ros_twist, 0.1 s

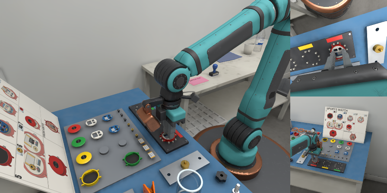R 493 71 838, 0 0 -100, -15 99 0, 22. Camera 707 527 1302, -23 -82 -53, -96 29 -3

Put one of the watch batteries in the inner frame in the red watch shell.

twist: {linear: {x: 0.005, y: 0.001, z: 0.023}, angular: {x: 0.00, y: 0.00, z: -0.46}}
gripper: {position: 0.022}
